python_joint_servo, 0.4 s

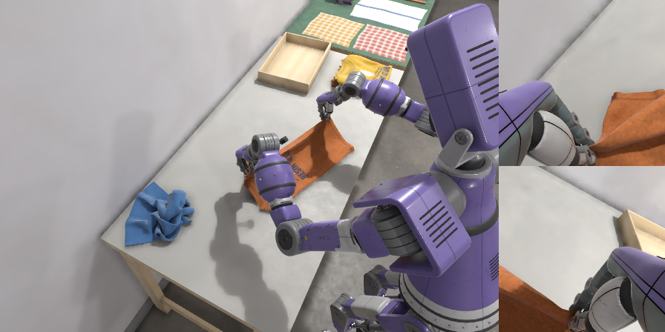R joints 65 32 -40 77 39 -71 20, 608 -224 101, -12 -1 -99, 99 8 -12, 0, tips 15 38 125, 21 51 126, 4 52 126, -12 48 122. L joints 53 18 -22 89 15 -86 25, 575 178 101, -12 -1 -99, -99 -8 12, 0, tips 16 -36 125, 21 -50 126, 5 -49 126, -12 -47 122. Torso joints 482. Base. Camera -52 651 1091, 50 -37 -78, -60 -80 0
right.servo_j([1.141, 0.564, -0.703, 1.338, 0.679, -1.242, 0.357])
right.gripper.move(0.000)
right.move_thumb(0.015, 0.038, 0.125)
right.move_index(0.021, 0.051, 0.126)
right.move_middle(0.004, 0.052, 0.126)
right.move_ring(-0.012, 0.048, 0.122)
left.servo_j([0.917, 0.306, -0.381, 1.549, 0.262, -1.502, 0.430])
left.gripper.move(0.000)
left.move_thumb(0.016, -0.036, 0.125)
left.move_index(0.021, -0.050, 0.126)
left.move_middle(0.005, -0.049, 0.126)
left.move_ring(-0.012, -0.047, 0.122)
torso.move(0.482)
base.move(0.000, 0.000, 0.000)

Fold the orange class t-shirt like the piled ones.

right.servo_j([1.164, 0.601, -0.685, 1.430, 0.738, -1.390, 0.378])
right.move_thumb(0.021, 0.085, 0.096)
right.move_index(0.018, 0.023, 0.110)
right.move_middle(0.005, 0.036, 0.117)
right.move_ring(-0.012, 0.047, 0.121)
left.servo_j([0.942, 0.314, -0.364, 1.634, 0.308, -1.675, 0.436])
left.move_thumb(0.022, -0.084, 0.096)
left.move_index(0.018, -0.021, 0.110)
left.move_middle(0.005, -0.035, 0.117)
